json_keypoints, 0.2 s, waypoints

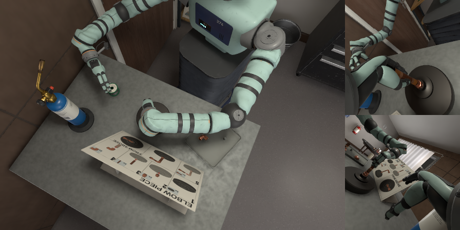R 576 -173 165, 22 53 -82, 33 75 57, 81, tips 13 -10 103, 18 89 104, 3 90 105. L 525 31 124, -4 -4 -100, 42 90 -5, 8, tips 13 -29 104, 17 -52 105, 3 -48 105. Base. Camera 689 314 979, -23 -22 -95, -68 74 -1
{"right": {"points": [549.8, -236.9, 263.3, 559.0, -211.3, 136.1, 592.3, -135.7, 193.6], "thumb": [12.7, -10.4, 103.3], "index": [17.8, 89.1, 104.2], "middle": [3.4, 89.7, 105.2]}, "left": {"points": [530.1, 35.9, 243.4, 531.1, 43.8, 122.8, 519.1, 18.3, 124.4], "thumb": [13.2, -29.1, 104.0], "index": [17.2, -51.6, 105.4], "middle": [3.1, -48.4, 104.8]}, "base": [0.0, 0.0, 0.000]}

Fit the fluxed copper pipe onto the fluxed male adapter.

{"right": {"points": [549.7, -236.7, 263.4, 559.0, -211.3, 136.1, 592.2, -135.6, 193.5], "thumb": [12.6, -10.3, 103.3], "index": [17.8, 89.0, 104.3], "middle": [3.4, 89.6, 105.3]}, "left": {"points": [530.2, 35.7, 239.1, 529.4, 39.8, 118.8, 520.9, 21.8, 119.8], "thumb": [14.1, -38.6, 100.9], "index": [16.7, -42.5, 102.4], "middle": [3.4, -46.0, 104.1]}, "base": [0.3, 0.0, 0.000]}
